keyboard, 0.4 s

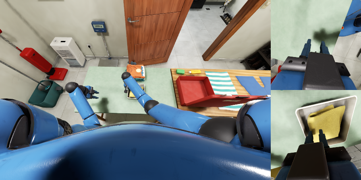R -38 810 416, 15 99 -1, 99 -15 -7, 23. L -334 722 315, 31 94 17, 3 17 -99, 34. Base. Head 0 63. Camera 1692, 0 89 45, 100 0 0

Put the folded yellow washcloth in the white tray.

R> a2 r34 j3 z4
